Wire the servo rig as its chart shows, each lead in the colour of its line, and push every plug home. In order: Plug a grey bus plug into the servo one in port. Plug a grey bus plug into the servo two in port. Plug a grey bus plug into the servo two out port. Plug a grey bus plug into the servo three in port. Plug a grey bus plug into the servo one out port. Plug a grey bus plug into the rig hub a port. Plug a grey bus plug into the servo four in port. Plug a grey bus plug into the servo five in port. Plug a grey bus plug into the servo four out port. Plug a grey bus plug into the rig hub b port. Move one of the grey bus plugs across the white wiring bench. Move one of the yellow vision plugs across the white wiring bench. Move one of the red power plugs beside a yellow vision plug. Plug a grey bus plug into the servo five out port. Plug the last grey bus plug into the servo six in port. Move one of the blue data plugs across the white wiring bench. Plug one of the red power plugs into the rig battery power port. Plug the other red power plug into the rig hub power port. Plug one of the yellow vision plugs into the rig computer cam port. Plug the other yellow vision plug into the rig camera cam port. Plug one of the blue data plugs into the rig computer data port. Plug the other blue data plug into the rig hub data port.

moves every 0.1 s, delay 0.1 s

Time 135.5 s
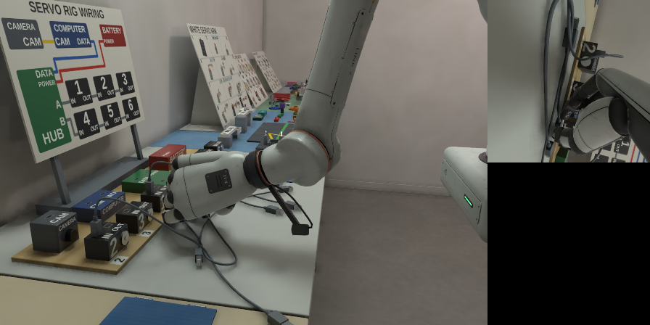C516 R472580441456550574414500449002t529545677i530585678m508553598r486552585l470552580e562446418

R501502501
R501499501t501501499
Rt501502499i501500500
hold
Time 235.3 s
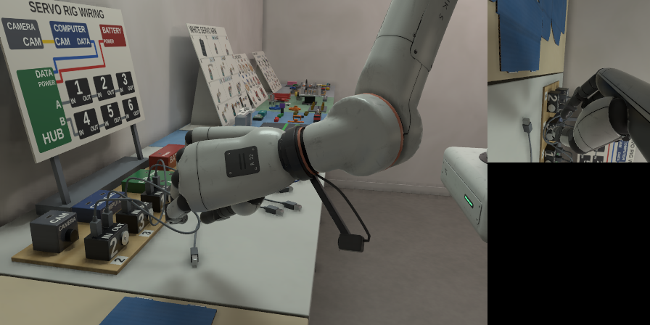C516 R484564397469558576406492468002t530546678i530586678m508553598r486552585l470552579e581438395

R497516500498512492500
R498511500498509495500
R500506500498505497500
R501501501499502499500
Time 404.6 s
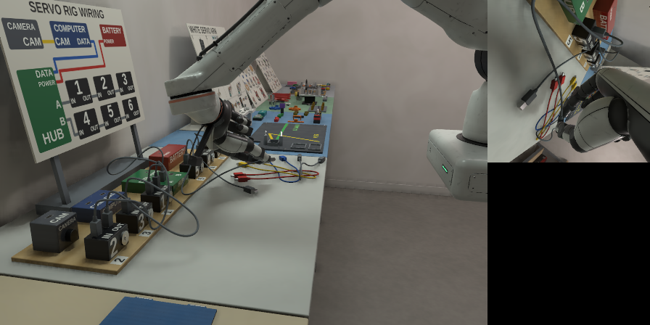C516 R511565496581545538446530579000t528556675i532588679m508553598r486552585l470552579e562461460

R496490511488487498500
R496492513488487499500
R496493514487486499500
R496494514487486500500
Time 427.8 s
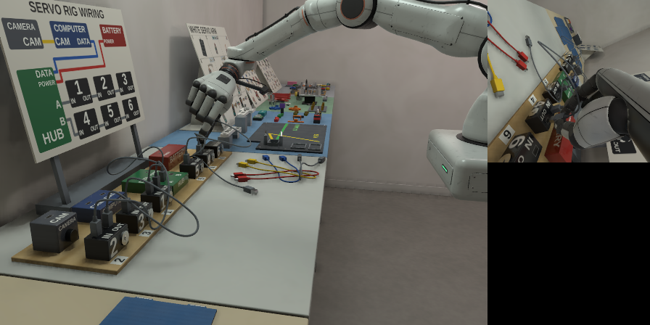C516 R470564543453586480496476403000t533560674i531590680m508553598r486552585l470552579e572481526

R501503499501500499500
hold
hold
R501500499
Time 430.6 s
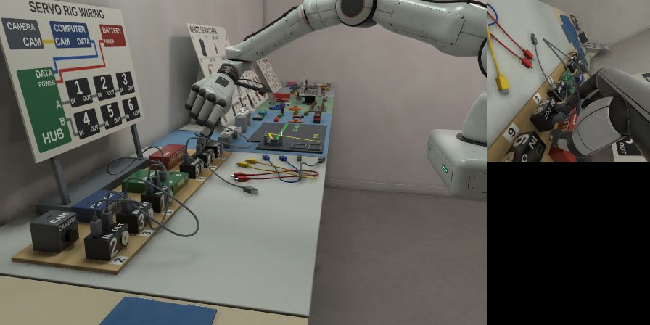C516 R470566542455588484497480402013t532540677i532596678m508553598r486552585l470552579e572480525

Ri499499500
Ri497497501
Rt500501500i497495500
Ri497495500
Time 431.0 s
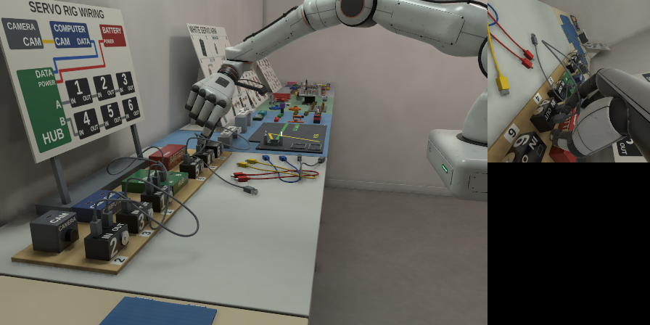C516 R470567542455588484497480402011t532540677i530593678m508553598r486552585l470552579e572480525

R501498499501501500500i499499500
R501494498502504500500i500502500
R501490496504506500500i502503500
R503489494508508501500t499502500i501502500
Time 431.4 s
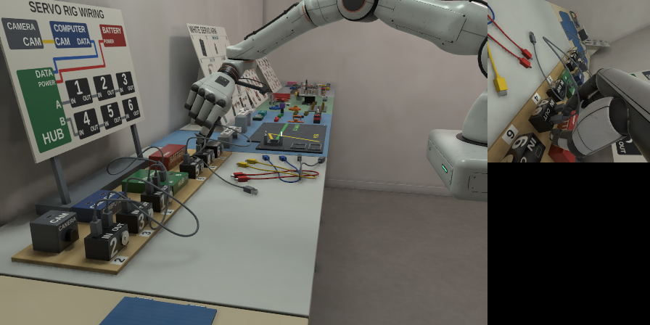C516 R470565541454588489492483402011t532540677i529592678m508553598r486552585l470552579e573473523

R504490492510509501500t498503500
R504492493509507501500t498504500
R503494495507504501500t498503500
R502497497504502501500
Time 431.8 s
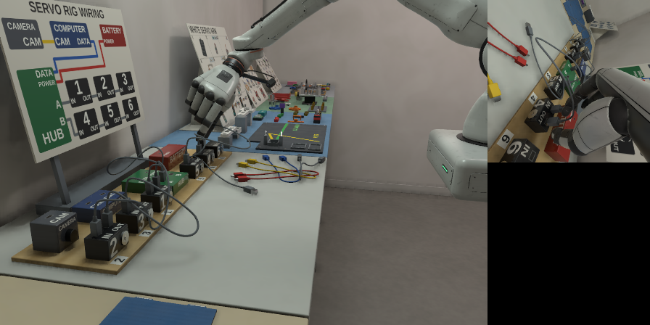C516 R471562540452588505481495402007t530544677i530593678m508553598r486552585l470552579e578458516

hold
Rt500501500
hold
Ri501495500
hold
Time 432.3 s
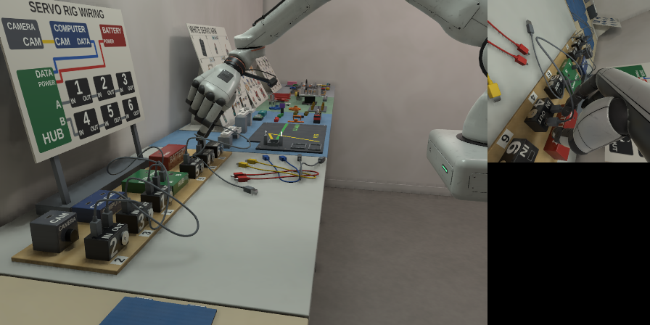C516 R471562540452587506481496402006t530546677i530593678m508553598r486552585l470552579e578457515

Ri501495500
Ri500495500
Ri500495500
Ri499495500
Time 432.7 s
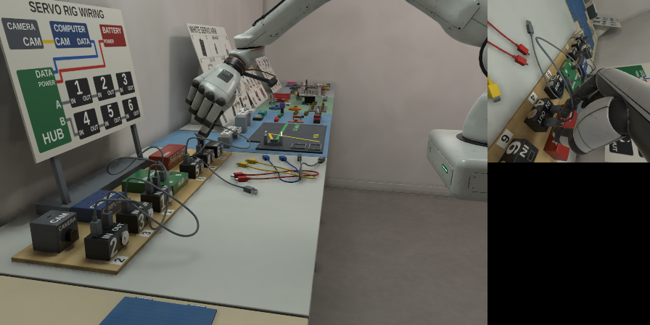C516 R471562540452587506481496402002t530546677i531586678m508553598r486552585l470552579e578457515

Ri499495500
Ri499495500
Ri500495500
hold
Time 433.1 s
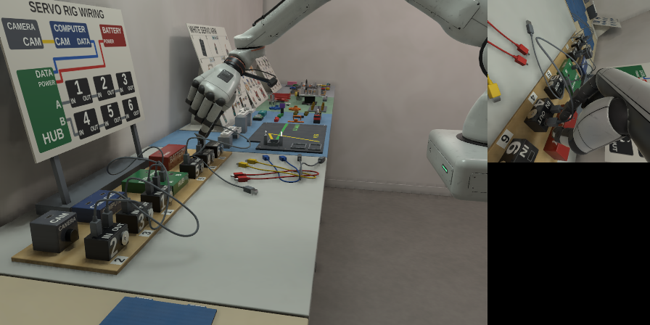C516 R471562540452587506481496402000t530546677i530579678m508553598r486552585l470552579e578457515

hold
hold
hold
hold
hold
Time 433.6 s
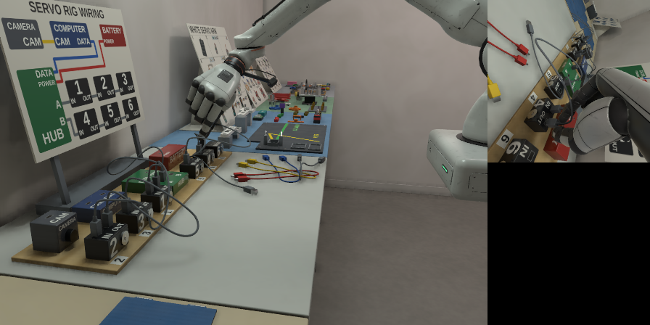C516 R471562540452587506481496402000t530546677i530577678m508553598r486552585l470552579e578457515

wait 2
Rt497500500i500503500
Rt499500500i500505501
Ri500505501
Ri500505500
Ri500505500
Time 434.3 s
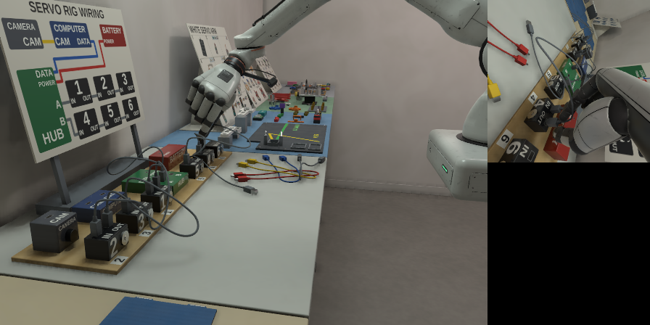C516 R471562540452587506481496402000t529546677i530582679m508553598r486552585l470552579e578457515

Ri500505500
Ri500502500
hold
Rt501500500
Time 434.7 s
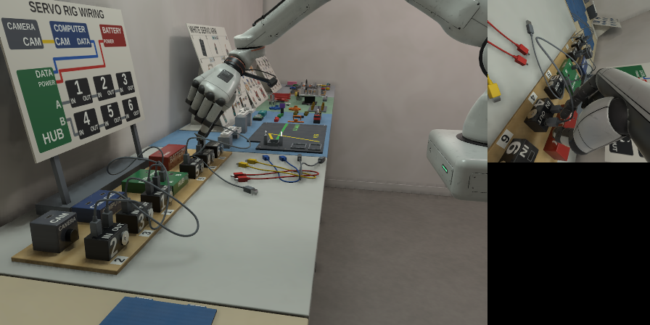C516 R471562540452587506481496402002t529546677i530586679m508553598r486552585l470552579e578457515

hold
hold
R499499500
R498499500
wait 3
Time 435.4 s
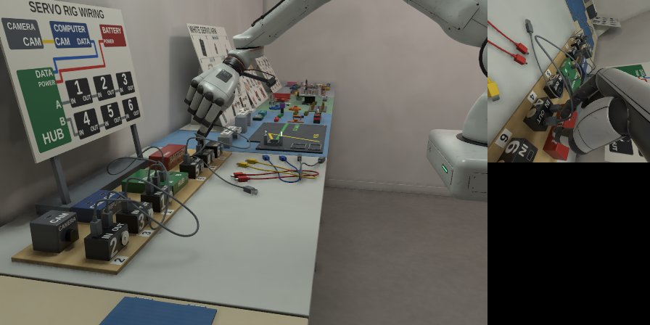C516 R470562540452587506481496402002t530546677i530586679m508553598r486552585l470552579e578458515

Rt501515498i500488497
hold
Rt501514498i500489496
Rt500510497i499489495
R501499499t500515495
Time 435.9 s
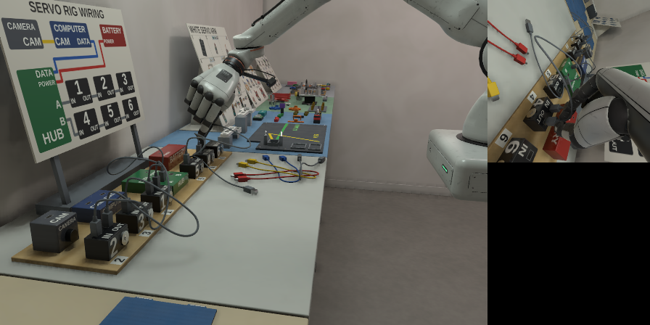C516 R470562540452587506481496402000t530557676i530579677m508553598r486552585l470552579e578458515

Rt500519493
Rt502523491
Rt504525489i499488496
Rt504526488
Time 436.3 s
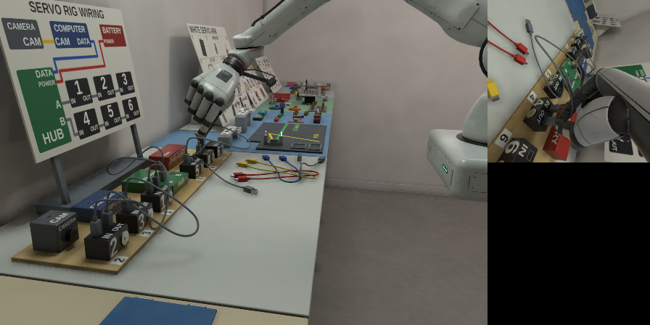C516 R470562540452587506481496402000t530560676i530580677m508553598r486552585l470552579e578457515

hold
hold
Rt499498501
Rt498496502
